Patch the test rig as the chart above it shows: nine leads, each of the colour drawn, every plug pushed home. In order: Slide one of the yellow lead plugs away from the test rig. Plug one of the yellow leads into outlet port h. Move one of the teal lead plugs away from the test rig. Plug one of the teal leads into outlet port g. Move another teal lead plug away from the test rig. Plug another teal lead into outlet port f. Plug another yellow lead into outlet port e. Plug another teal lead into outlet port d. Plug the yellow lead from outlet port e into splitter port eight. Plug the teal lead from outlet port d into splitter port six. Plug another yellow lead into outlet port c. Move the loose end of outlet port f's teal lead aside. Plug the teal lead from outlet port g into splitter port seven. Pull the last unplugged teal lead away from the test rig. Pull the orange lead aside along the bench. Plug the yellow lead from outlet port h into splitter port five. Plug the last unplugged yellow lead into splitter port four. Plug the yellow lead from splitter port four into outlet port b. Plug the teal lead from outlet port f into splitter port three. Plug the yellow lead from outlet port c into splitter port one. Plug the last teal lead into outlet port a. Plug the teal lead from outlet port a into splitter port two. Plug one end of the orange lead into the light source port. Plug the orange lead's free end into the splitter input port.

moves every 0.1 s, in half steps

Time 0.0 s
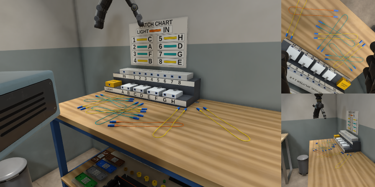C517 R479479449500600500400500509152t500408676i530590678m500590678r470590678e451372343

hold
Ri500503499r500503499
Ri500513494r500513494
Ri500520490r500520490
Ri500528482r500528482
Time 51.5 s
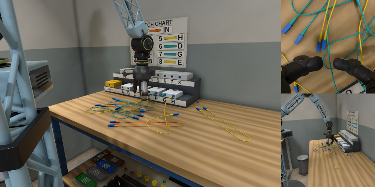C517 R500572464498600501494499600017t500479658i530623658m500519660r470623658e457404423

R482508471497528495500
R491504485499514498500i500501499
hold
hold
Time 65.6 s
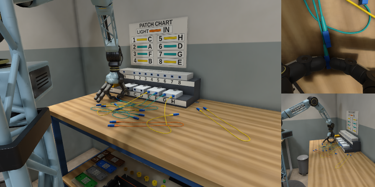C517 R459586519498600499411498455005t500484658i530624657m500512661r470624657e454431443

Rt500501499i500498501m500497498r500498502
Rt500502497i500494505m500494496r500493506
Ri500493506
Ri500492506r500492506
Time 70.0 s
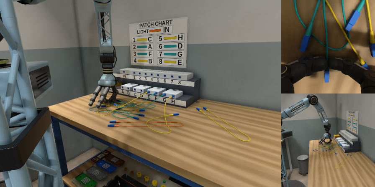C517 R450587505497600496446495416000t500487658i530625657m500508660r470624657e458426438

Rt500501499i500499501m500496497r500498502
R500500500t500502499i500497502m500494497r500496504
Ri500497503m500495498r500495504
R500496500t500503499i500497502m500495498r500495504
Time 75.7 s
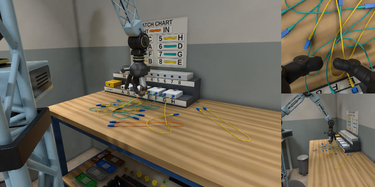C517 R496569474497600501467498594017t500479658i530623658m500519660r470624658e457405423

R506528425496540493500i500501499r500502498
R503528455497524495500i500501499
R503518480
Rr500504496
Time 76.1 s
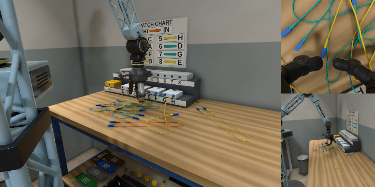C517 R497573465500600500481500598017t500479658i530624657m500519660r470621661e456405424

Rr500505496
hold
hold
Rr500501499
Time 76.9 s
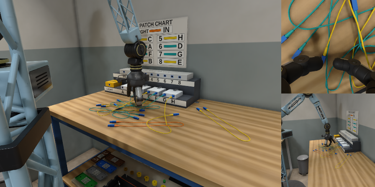C517 R493579464499600503482496598017t500479658i530625657m500519660r470625656e458406424

R479550495506500501500t500504500m500496500
R490538498t500505500m500495500
R497522497m500495500
Rt500504500m500495500
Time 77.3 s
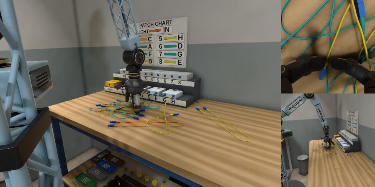C517 R491586464499600505482495598008t500483658i530625657m500514660r470625656e463411425

R498502500t500503500m500495500
Rt500504500m500495500
Rt500504500m500495500
Rt500504500m500495500
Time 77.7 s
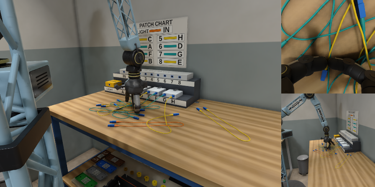C517 R491586464499600506482494598000t500486658i530625657m500509660r470625656e463411425

Rt500501500m500498500
Rt500506496i500497503m500489494r500497503
Rt500513491i500493506m500479485r500493506
Rt500518488i500493506m500473479r500493506
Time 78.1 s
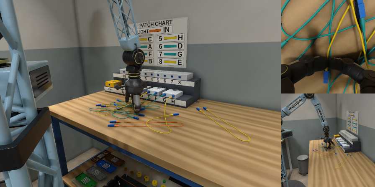C517 R491586464499600506482494598000t500487658i530621661m500507660r470621660e463411425

Rt500518488i500492506r500492506
Ri500492506m500472479r500492506
R500498500i500492506r500492506
R500480500t500518487i500492505r500492505
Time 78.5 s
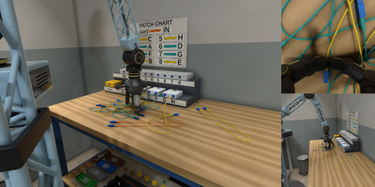C517 R491586464499600505482494598000t500488659i530612667m500507661r470612667e463411425

R500458500i500492505r500492505
R504424501i500492505r500492505
R510400502500498500500i500492505r500492505
R530402512500488502500i500492504r500492504e475446459
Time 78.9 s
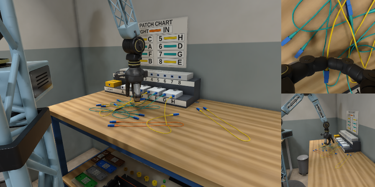C517 R492570464499600506481494598000t500488658i530602673m500507661r470602673e458401419

R553424517499476504500
R585446529497466505500
R607456535496458507500i500496501m500471478r500496502
R616460539498454510500
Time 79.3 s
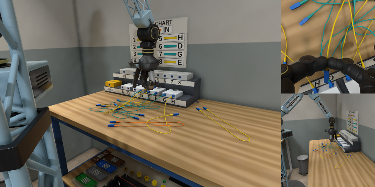C517 R510558470494600503457495590000t500488659i530596676m500507661r470597675e464399413

R618462540498454508500
R618462540498454508500
R614464541497454505500
R605474542497462505500
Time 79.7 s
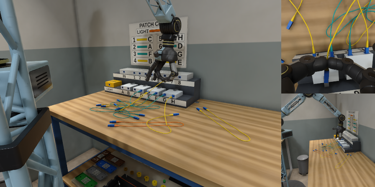C517 R534550478489599498430494571000t500488659i530594676m500507661r470595676e479409412

R591488547497472503500
R564502543500484502500
R537510534
R516510518
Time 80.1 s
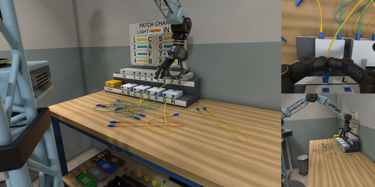C517 R545550486487599495423493564000t500488659i530594676m500507661r470595676e487422415

R504504507500500498500
hold
hold
hold
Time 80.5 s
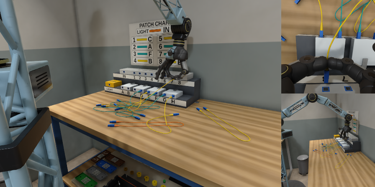C517 R546551486487599496423493564000t500488659i530594676m500507661r470595676e487423416

R505500505502500499500
R508500510
R509498513
R509500513500500498500
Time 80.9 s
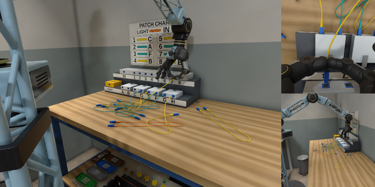C517 R547550488488599497423493563000t500488659i530594676m500507661r470595676e488424417

R510500511
R508500510
R508500510
R509500513
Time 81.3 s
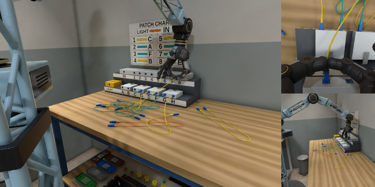C517 R549551490489599496423493563000t500488659i530594676m500507661r470595676e488427418

R509500513
R511500513
R513498515500498500500
R516498518500496500500
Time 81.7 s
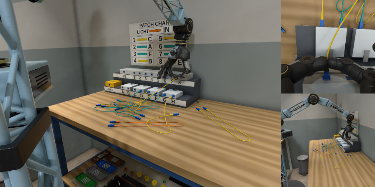C517 R550551491488599496422493562000t500488659i530594676m500507661r470595677e489429419

R511500515500496500500
hold
hold
R506498508t500519487i500501500
R503498503t500515490i500508496m500478483r500505497
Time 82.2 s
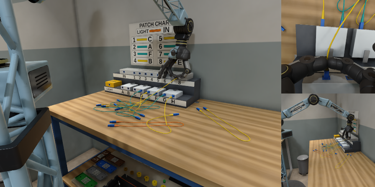C517 R550551491488599496421493561000t500488659i530594676m500507661r470595677e489430419

R501500502t500505496i500520489m500493493r500511494
R498496500t500502499i500523486m500500498r500522487
R492480498500500500500t500498499i500520487m500505499
R483466496500496500500t500493499i500514490m500509499r500515490
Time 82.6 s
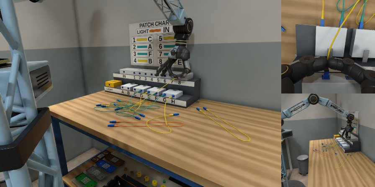C517 R550550492488599496421493561000t500487659i530617663m500509660r470613666e489428418

R455470499500482498500t500489499m500511499r500514489
R426490506501468496500t500492500m500508500r500509492
R399518516501456496500t500496500m500504500r500505495e452460513
R386532521501450496500m500501501r500501499
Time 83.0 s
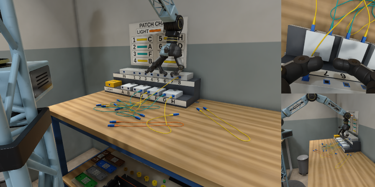C517 R537547493491600495411494544017t500479658i530624657m500519660r470624657e482419418

R377540523503446497500
R377542523503444497500
R379542524503444497500
R377542523504444499500
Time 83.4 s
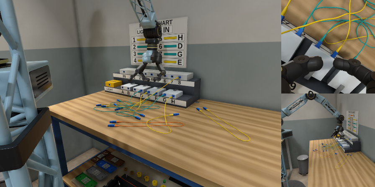C517 R512556497496600495400497507017t500479658i530624657m500519660r470625657e472415422

R377542523504444499500
R379542522504444499500
R379542524504444499500
R379542524506446500500
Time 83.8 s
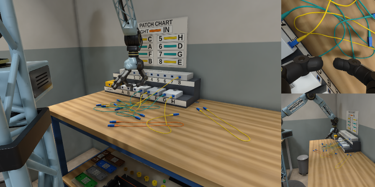C517 R490564502499600496404498471017t500479658i530624657m500519660r470625657e465414427

R388538522506450500500
R401534517504456501500
R427526513504466501500
R451518508504478501500
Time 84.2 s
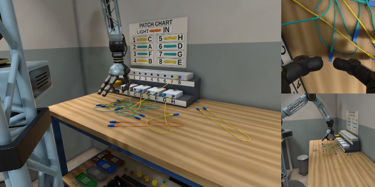C517 R467572506500600499421500439017t500479658i530624657m500519660r470625657e459416431

R476506504502490500500
hold
hold
hold
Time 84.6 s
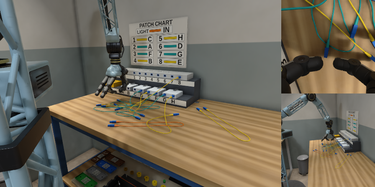C517 R464573507500600500424500435017t500479658i530624657m500519660r470625657e458416432

R507516489492500498500
R515534479484502496500
R518552476483502496500e492540531
R517554482486502497500t500502500m500498499e492544533
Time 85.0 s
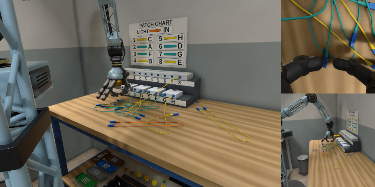C517 R467579503502600492423496436017t500479658i530624657m500519660r470625657e458421436

R509546488490502498500t500505500m500495499
R503532495m500495500
R500518498t500504500m500495500
Rt500503500m500495500
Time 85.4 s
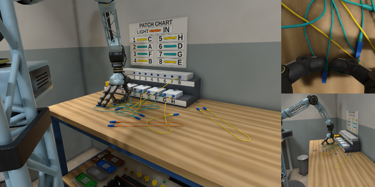C517 R468586502503599488423494437008t500483657i530624657m500514660r470625657e457427440

Rt500503500m500495500
Rt500503500m500495500
Rt500504500m500495500
Rt500504500m500495500
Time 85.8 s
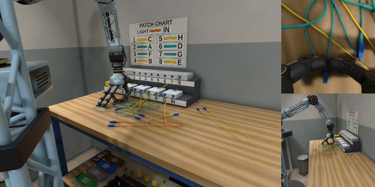C517 R468586502503599488423494437000t500486658i530624657m500509660r470625657e457427440

Rt500504500m500495500
Rt500502498m500495497r500499501
Rt500504498i500498502m500493496r500496503
Ri500496503r500494505
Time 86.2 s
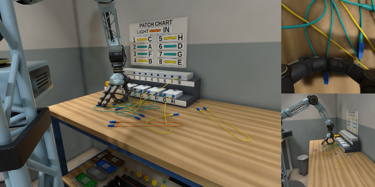C517 R468586502503599488423494437000t500487658i530624657m500507660r470624657e457427440

R498498500t500505498i500496504m500492496r500493506
R495480503t500506497i500496503m500492495
R487464509i500495504m500491495r500494505
R464460530
